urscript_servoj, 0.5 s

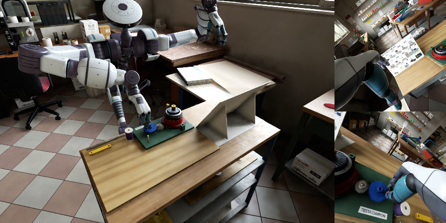R joints 141 46 -118 126 53 -70 94, 676 -121 96, 3 -1 -100, 100 -6 3, 1, tips 22 43 153, 25 73 155, 8 56 78. L joints 122 94 -47 123 97 -96 30, 477 483 424, 0 0 -100, -100 0 0, 119, tips 21 14 152, 30 -130 154, 6 -130 154. Torso joints 392. Base. Camera 1467 -424 746, -72 41 -56, 49 87 0
servoj([2.4637, 0.7998, -2.0568, 2.2078, 0.9244, -1.2174, 1.6391]) # right
rq_move(254) # right
set_thumb([0.022, 0.043, 0.153]) # right
set_index([0.025, 0.073, 0.155]) # right
set_middle([0.008, 0.056, 0.078]) # right
servoj([2.1376, 1.6426, -0.8136, 2.1385, 1.6849, -1.6724, 0.5182]) # left
rq_move(0) # left
set_thumb([0.021, 0.014, 0.152]) # left
set_index([0.030, -0.130, 0.154]) # left
set_middle([0.006, -0.130, 0.154]) # left
set_torso([0.392])
set_base([0.000, 0.000, 0.0000])

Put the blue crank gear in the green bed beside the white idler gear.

servoj([2.4468, 0.7937, -2.0737, 2.2062, 0.8936, -1.2089, 1.6597]) # right
rq_move(255) # right
set_thumb([0.027, 0.065, 0.145]) # right
set_index([0.028, 0.051, 0.147]) # right
set_middle([0.009, 0.056, 0.078]) # right
servoj([2.1356, 1.6438, -0.8160, 2.1401, 1.6840, -1.6694, 0.5185]) # left
set_torso([0.393])
